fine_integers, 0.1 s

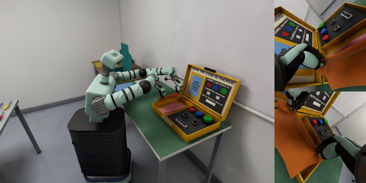R 538 93 936, -1 0 -100, 71 -70 -1, 0, tips 14 39 102, 18 51 104, 3 48 104. L 699 168 937, 1 1 -100, -70 71 0, 0, tips 15 -32 104, 18 -46 105, 4 -38 105. Base. Camera 362 -985 1556, -3 89 -46, 100 1 -4
53762,9334,93619,-28951,-12075,87,0,1354,3939,10202,1788,5099,10431,311,4834,10371,69936,16765,93664,-11885,28969,115,0,1544,-3166,10353,1804,-4601,10478,435,-3792,10511,0,0,0

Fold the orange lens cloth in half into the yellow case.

53633,9881,93622,-29022,-12102,111,0,1388,4385,10020,1702,4653,10305,318,4796,10332,69851,17344,93651,-11892,28976,-10,0,1380,-3889,10095,1734,-4255,10302,427,-3433,10346,25,-29,-20
